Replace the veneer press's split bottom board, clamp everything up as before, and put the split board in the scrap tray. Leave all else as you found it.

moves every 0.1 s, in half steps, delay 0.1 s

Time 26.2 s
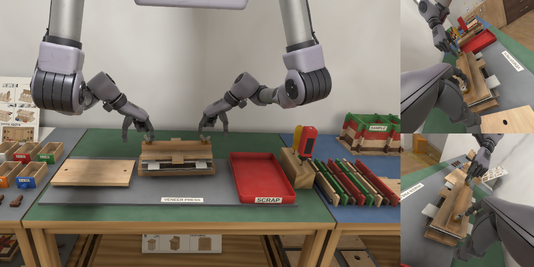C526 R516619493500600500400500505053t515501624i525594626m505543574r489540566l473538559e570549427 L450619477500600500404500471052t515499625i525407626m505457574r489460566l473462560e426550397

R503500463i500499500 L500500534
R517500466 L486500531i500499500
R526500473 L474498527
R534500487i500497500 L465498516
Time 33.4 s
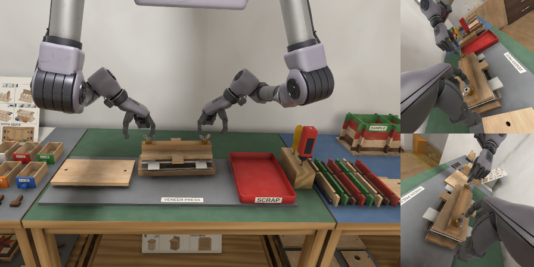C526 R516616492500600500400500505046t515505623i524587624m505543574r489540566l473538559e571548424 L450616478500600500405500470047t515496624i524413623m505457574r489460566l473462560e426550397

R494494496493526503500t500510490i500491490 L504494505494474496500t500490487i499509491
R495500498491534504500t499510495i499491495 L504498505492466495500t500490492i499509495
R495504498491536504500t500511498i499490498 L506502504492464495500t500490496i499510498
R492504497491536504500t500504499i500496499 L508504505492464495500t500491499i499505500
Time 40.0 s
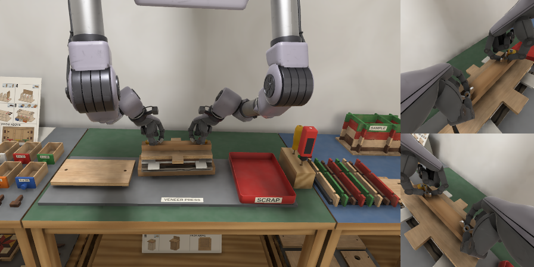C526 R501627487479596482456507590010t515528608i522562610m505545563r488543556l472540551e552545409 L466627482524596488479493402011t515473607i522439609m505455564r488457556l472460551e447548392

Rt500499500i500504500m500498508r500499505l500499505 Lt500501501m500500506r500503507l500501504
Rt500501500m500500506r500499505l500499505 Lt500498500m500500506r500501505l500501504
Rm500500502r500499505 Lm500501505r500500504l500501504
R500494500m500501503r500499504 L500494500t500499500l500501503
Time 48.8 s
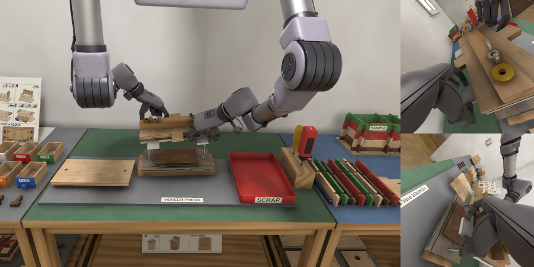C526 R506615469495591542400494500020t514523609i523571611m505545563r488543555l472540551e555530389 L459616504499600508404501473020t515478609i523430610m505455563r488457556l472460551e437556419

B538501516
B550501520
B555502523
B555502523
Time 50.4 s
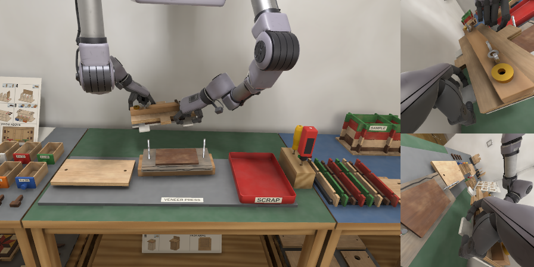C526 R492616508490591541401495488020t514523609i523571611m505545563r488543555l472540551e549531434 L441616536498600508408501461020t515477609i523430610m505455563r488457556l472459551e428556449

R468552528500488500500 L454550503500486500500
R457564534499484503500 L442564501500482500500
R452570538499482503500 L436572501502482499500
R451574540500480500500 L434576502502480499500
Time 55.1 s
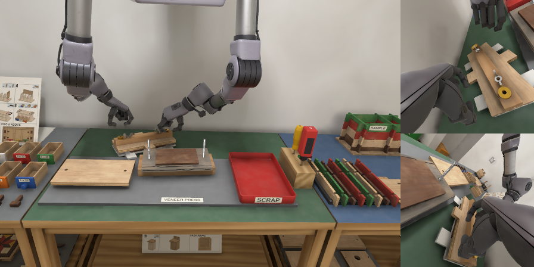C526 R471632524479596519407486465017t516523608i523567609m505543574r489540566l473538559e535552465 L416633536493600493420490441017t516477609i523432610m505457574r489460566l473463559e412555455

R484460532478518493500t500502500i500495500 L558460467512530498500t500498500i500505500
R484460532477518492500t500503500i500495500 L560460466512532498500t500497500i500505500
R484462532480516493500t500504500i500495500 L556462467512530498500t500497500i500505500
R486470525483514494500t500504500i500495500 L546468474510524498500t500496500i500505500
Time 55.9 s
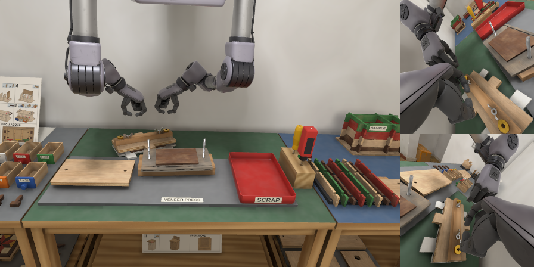C526 R466617534489599499401489488004t516530608i522556609m505543574r489540566l473538559e531554473 L435618525495599509404497472005t516470609i522444610m505457574r489460566l473463559e424555441

Rt500504500 Lt500496500i500504500
Rt500505500 Lt500495500
Rt500505500 Lt500495500 B499500501
Rt500505500 Lt500495500i500501500 B493497505
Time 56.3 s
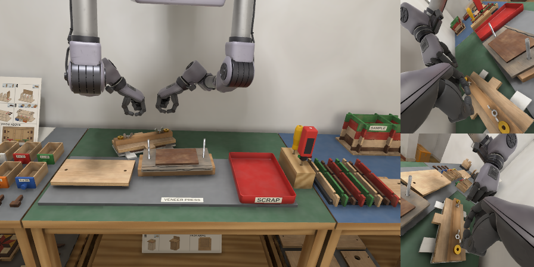C526 R466617534489599498401489488000t516536609i521550609m505543574r489540566l473538559e531554474 L436618525495599510404498473000t516465609i521449610m505457574r489460566l473463559e424555441

Rt500505500 Lt500495500 B481492514
Rt500505500 Lt500495499 B468486524
Rt500502498i500497498m500500499r500500499l500500499 Lt500495497i499505497m500500499r500500499 B458481532
Rt500502498i500496498m500500497r500500497l500500498 Lt500497498i500504498m500500497r500500497l500500498 B450477538
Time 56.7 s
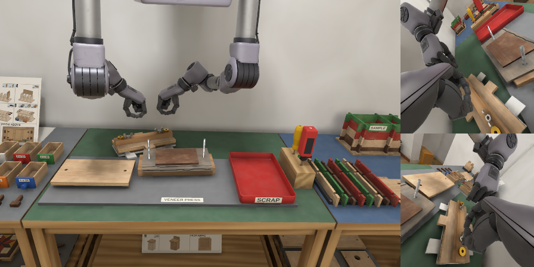C526 R469617528489599498402489485000t516540609i521551610m505543574r489540566l473538559e536554470 L439618518495599509405498469000t516460609i521449610m505457574r489460566l473463559e430555433

Rl500500497 B446475542
Rm500500497r500500497 Lm500500497r500500497l500500497 B444475543
Rm500500497r500501498l500500498 Lm500500497r500499498 B447476540
R499498503500500500500r500501498l500501498 Lr500499498l500499498 B453479536
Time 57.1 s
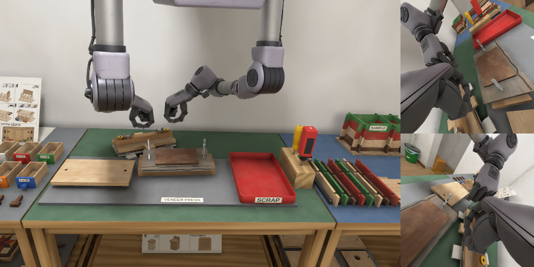C526 R479617507490599497404489473000t515540608i521550609m505543571r489540563l473538557e553554458 L451618493494599509409498458000t515460609i521450610m505457571r489460563l473462557e452555408

R499498503m500500498 Lt501498498i500502498 B461483531
Lr500500499 B473488522
B486494511
Lt500498499
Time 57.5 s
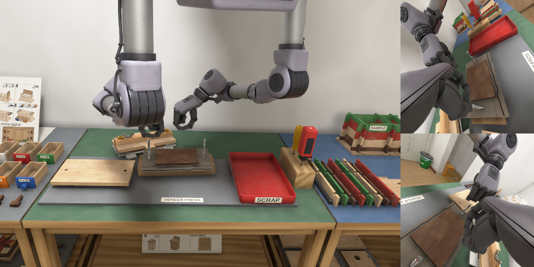C526 R488617493490599496407489464000t515540608i521550609m505543569r489541561l473539555e566554451 L461618476493599508414498450000t515460608i521450609m505457569r488459561l473462555e471555392

Ri500498499
hold
hold
Li500501499
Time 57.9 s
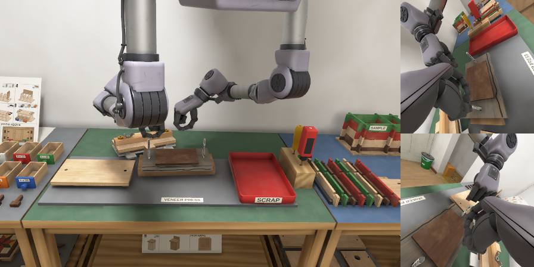C526 R488617492490599496408489463000t515540608i521550609m505543568r489541561l473539555e567554451 L461618476493599508414498449000t515460608i521450609m505457569r489459561l473462555e471555391

hold
hold
R497504503497502499500t500502499 L507504497502504499500
R494510507497504497500 L516510496503508501500i500502499
R490520513492508495500 L529518493505514502500
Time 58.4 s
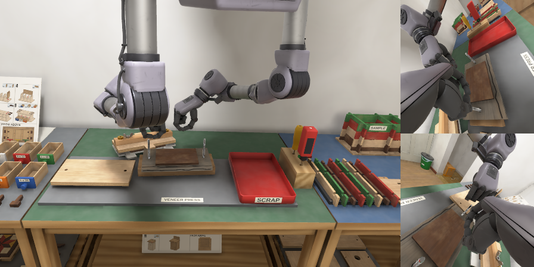C526 R488618493491599495407490464000t515540608i521550609m505543568r489541561l473539555e566554451 L463618475493599509413499451000t515460608i521450609m505457569r489459561l473462555e472554391

R485528517488512492500i500499499 L542526488509520501500
R483534522485516489500 L552532484511526502500
R479538523482516488500 L557536482512528504500
R480540525482518488500 L560538483512530504500
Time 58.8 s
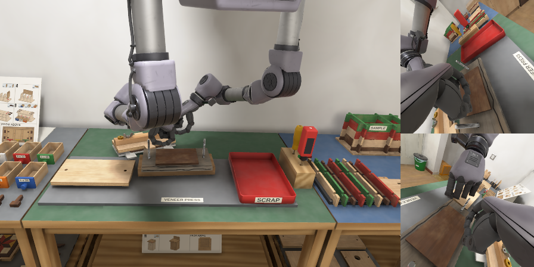C526 R485624496497599485404493474000t515540608i521550609m505543568r489541561l473539555e562555457 L472624473493598517406500466000t515460608i521450609m505457569r489459561l473462555e479554390

R480538525484518487500i500498499 L557538482511530502500
R483536522487514490500 L549534483511526502500
R486532520491510493500 L537530484509518501500
R493526516494506496500 L522524485
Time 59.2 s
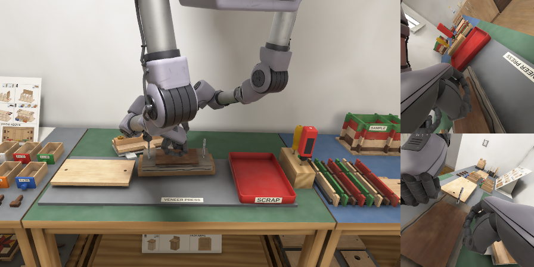C526 R481632501503597474401499486000t515540608i521550609m505543568r489541561l473539555e556556468 L484632470496596527401500485000t515460608i521450609m505457569r489459561l473462555e487552390

R495520515 L508520488500504500500
R499510509 L502512493
hold
L499500498
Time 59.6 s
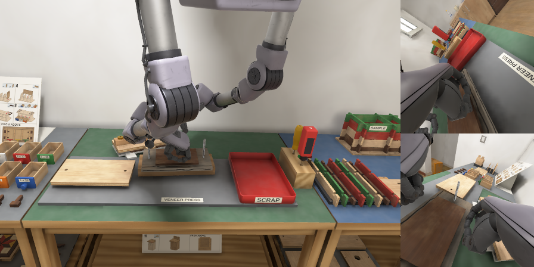C526 R480636503504596472401500488000t515540608i521550609m505543568r489541561l473539555e553556473 L486635468497596527401500488000t515460608i521450609m505457569r489459561l473462555e488552390

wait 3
R497502499 Lt501498499
hold
R498500501
hold
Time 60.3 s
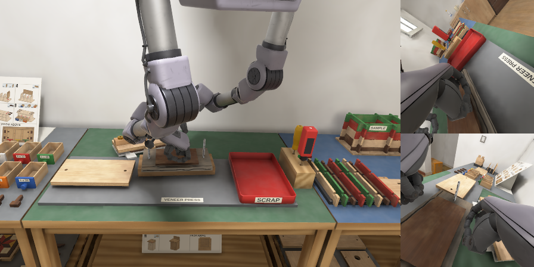C526 R480636503503596472401500488000t515540608i521550609m505543568r489541561l473539555e553556473 L486635467497596527401500488000t515460608i521450609m505457569r489459561l473462555e487552390

hold
hold
R501510497 L501510502
R501520497t501502499 L500520504
R500528496 L500528506
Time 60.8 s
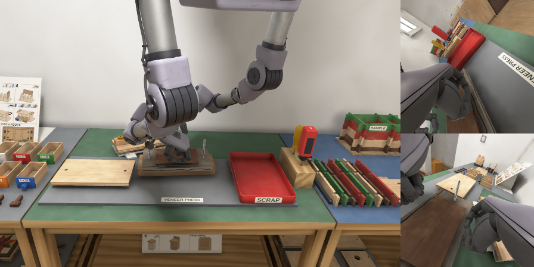C526 R480637503504596472401500488000t515540608i521550609m505543568r489541561l473539555e553556474 L486637468497596527401500488000t515460608i521450609m505457569r489459561l473462555e487552390

R502530495 L501530508
R503522490 L500522511500498500500
R503510486 L499510513
R502504484 L499504513
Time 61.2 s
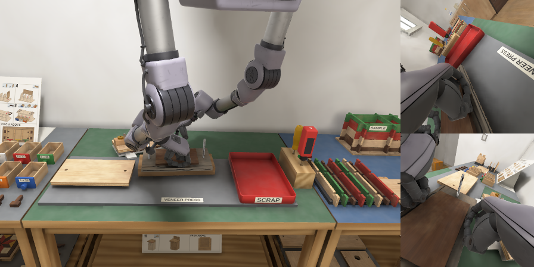C526 R481643501503596472401500488000t515540608i521550609m505543568r489541561l473539555e552555475 L486642470497596527401500487000t515460608i521450609m505457569r489459561l473462555e485553394

R503502486 L498500511
R502500489500500500500 L498498511t500498499i500503499
Lt499497499i500504498m500499498r500499498l500499498
R501496491 L497492508i500503498m500500497
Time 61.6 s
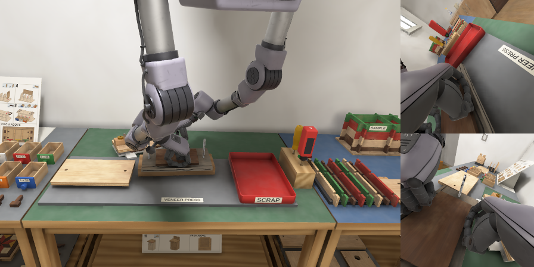C526 R481642500503596473401500488000t515540608i521549609m505543568r489541561l473539555e552556473 L486642471497596527401500487000t518460607i521450609m505457569r488459561l473462555e485554396

R501488491 L498486507m500500497r500499498l500499498
R501486491 L498482507t498498499m500499498r500500498
R503486490 L499482509l500500499
Lm500499499r500500499
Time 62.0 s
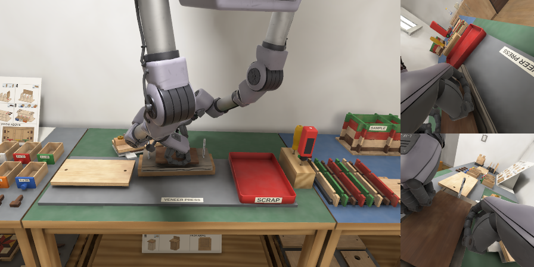C526 R481640500503596473401500488000t515540608i521549609m505543568r489541561l473539555e553556472 L486640471497596527401500487000t518460607i521450609m505456565r488458558l472460553e486553395

Rt500502499 L497494510i500502498l500500499
R502502493 Lt497499499
Rt500501499
Ri500500499
Li500502499
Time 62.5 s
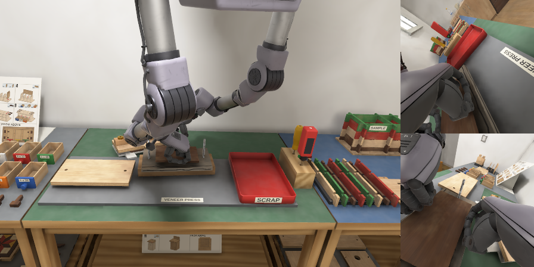C526 R481639500503596473401500488000t515539608i521549609m505543568r489541561l473539555e553556471 L486639471497596527401500487000t518460607i521449608m505455565r488458557l472460552e486553394

R501494491 L498490507
R501484491 L498480507t497499500i500501499
R503468490 L498464507
R503450492 L499446509t497500500
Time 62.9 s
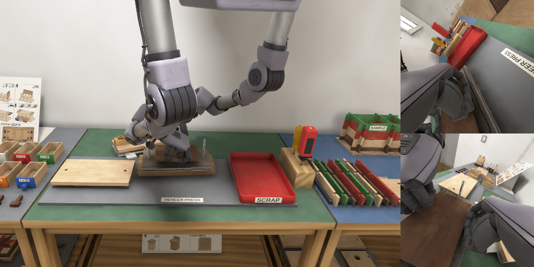C526 R481637500503596473401500488000t515539608i521550608m505543568r489541561l473539555e554556470 L486638471497596527401500487000t518460606i521449608m505455565r488458557l472460552e487553394

R502440493 L499434509
R502438493 L497432510
R502446493 L497442508
R503462492t501502499 L498458507t497500500
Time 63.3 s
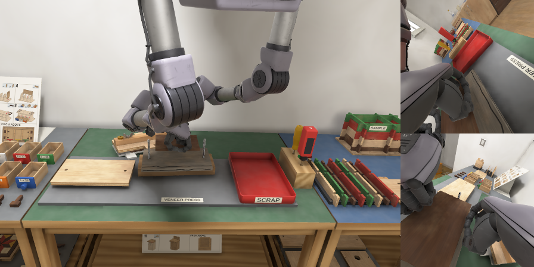C526 R481625500503596473401500488000t515539608i521550608m505543568r489541561l473539555e556556466 L486625471497596527401500487000t518460606i521449608m505455565r488458557l472460552e490551390

R503480492i500499500 L498476507
R502492493 L498488507
hold
hold
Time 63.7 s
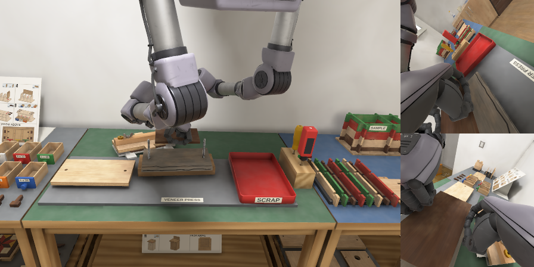C526 R481619500503596473401500488000t515539608i521550608m505543568r489541561l473539555e557556464 L486620471497596527401500487000t518460606i521449608m505455565r488458557l472460552e492551389

hold
B502504503
B507514512
B514527524
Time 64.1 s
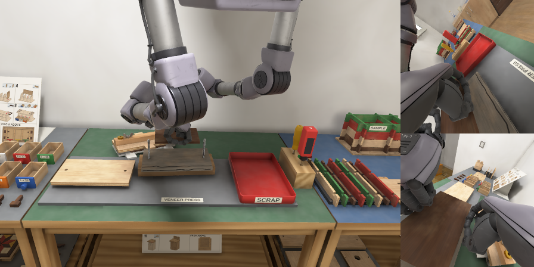C526 R480620500503596473401500488000t515539608i521549608m505543568r489541561l473539555e556556464 L485620471497596527401500486000t518460606i521449608m505455565r488458557l472460552e491551389

B519539534
B522548541
R501502491 B524553546
B524553547
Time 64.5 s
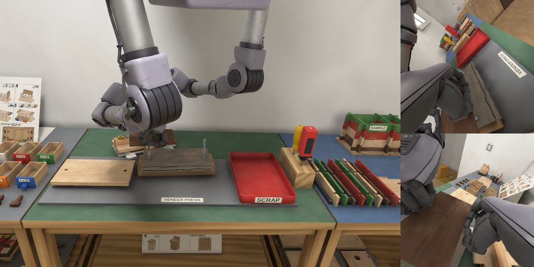C526 R453619492506596474403500477000t515539608i521549608m505543568r489541561l473539555e536556465 L461620464494596526403500476000t518460606i521449608m505455565r488458557l472460552e478551384

B522548543
Rt500501499 L501498508 B519541537
B515531527
B509518516
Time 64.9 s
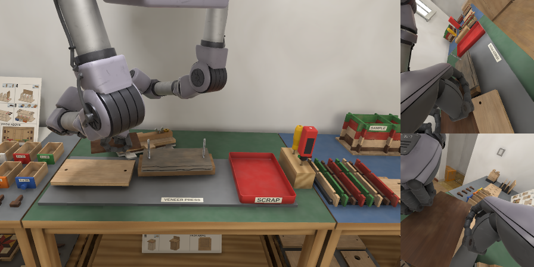C526 R423619479509596475406500465000t515539608i521549608m505543568r489541561l473539555e508556463 L435620452490596525407500464000t519460606i521449608m505455565r488458557l472460552e462551375

Li500501499
hold
hold
hold
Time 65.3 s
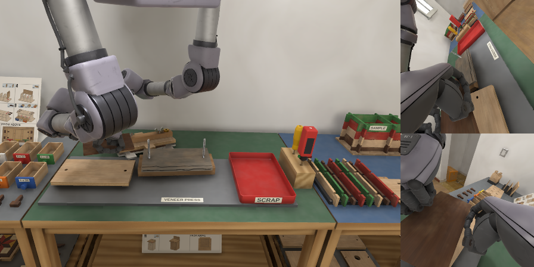C526 R419619477510596475407500463000t515539607i521549608m505543568r489541561l473539555e502556462 L432620450490596525407500462000t519460606i521449608m505455565r488458557l472460552e458551373

Li500501500
hold
hold
R500510496500504500500 L488506507500504500500
R495522498500508500500 L479516506500510500500
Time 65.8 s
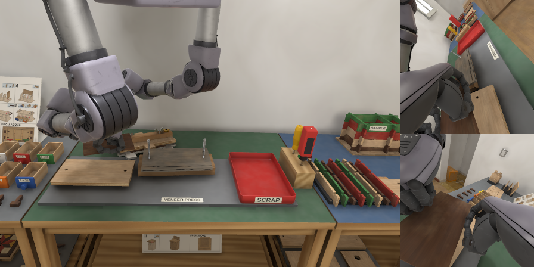C526 R420619477510596475407500463000t515539607i521549608m505543568r489541561l473539555e502556462 L432620450490596525407500462000t519460606i521448608m505455565r488458557l472460552e458551373

R487540499499516498500 L462534506501518502500
R479554502499524498500 L447550508503524501500
R475564503500530500500 L436560508502530499500
R474568504500532500500 L435564508500532500500
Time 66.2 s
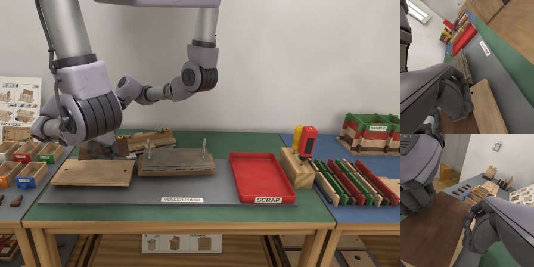C526 R416627478507596474403500475000t515539607i521549608m505543568r489541561l473539555e500556463 L425627450493596526403500474000t519460606i521448608m505455565r488458557l472460552e448554375

R479558502500526500500 L446554510501528502500
R487548499500520500500 L461544509501522502500
R493542494 L478536509
R495540493500504500500 L488534507
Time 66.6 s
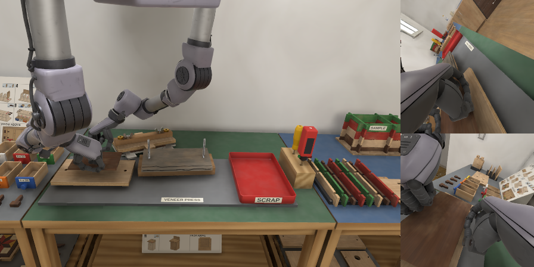C526 R411639480502596473400500494000t515539607i521549608m505543568r489541561l473539555e496556465 L414639451498596527400500494000t518460606i521448608m505455565r488458557l472460552e431556384

R497532493 L495528508i500502499
R502524493 L497520508
R502518493 L498514507
R502514493 L498512507
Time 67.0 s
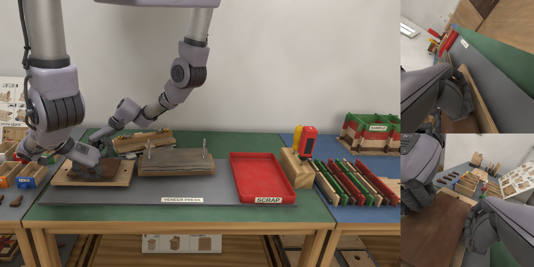C526 R410645480501596473400500496000t515539607i521549608m505543568r489541561l473539555e492555468 L413645451498596527400500495000t518460606i521449608m505455565r488458557l472460552e427556387

R502510493
R502504493
hold
Rt501502500
hold
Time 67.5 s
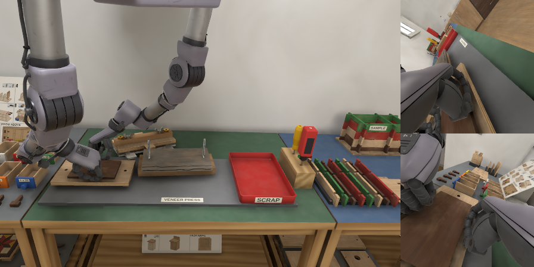C526 R410648480501596473400500496000t515539607i521549608m505543568r489541561l473539555e491555469 L413648451498596527400500495000t518460606i521449608m505455565r488458557l472460552e427556388

R502502499 L500500500
R501500508 L501498491
R501490513 L500486489
R500476511i500500501 L501474491i500501500
R506464500t500493507i501509508m500500501r500500501l500500501 L500466496t499508508i501492508m500501502r500500502l500501502
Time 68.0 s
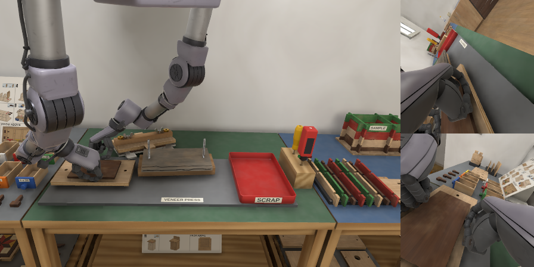C526 R410647482501596472400500496000t515539608i521550608m505543568r489541561l473539555e491555470 L413646450498596528400500495000t516461606i521449608m505455565r488458557l472460552e428556386

R516458492503496501500t499475515i503531517m500500504r500499503l500499503 L500460500497498499500t498526517i502469518m500501506r500501505l500501505
R528464485508488503500t499460515i504544515m500500506r500499505l500499504 L500466506492488495500t499541516i504455516m500500506r500503507l501502506
R538474477514482508500t500464509l500499504 L501476513486476492500t500538509m500500506r500502507l500501505
R549478470516478509500t501477502i502521500l500500502 L499478515484472491500t501524502i502479500m500500505l500501503
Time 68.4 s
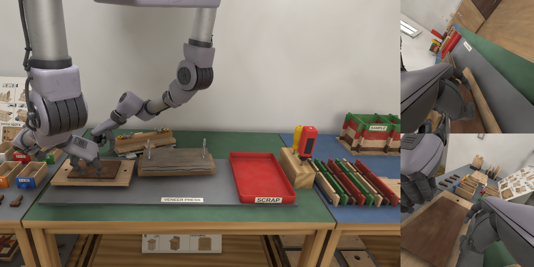C526 R414639480501597476400499492028t514518622i523578625m505543572r489540564l473538557e499556464 L413639449499597525400501491030t514483622i523421626m505456569r489459562l473462556e430556383

R555478466516476509500 L499476515481472490500
R558476467516476509500i500503500 L500476517481470490500i500497500l500500501
R558476467516476509500 L500476517482470492500
R558476467516476509500t500499500 L502476516484470491500t500499500i500501500
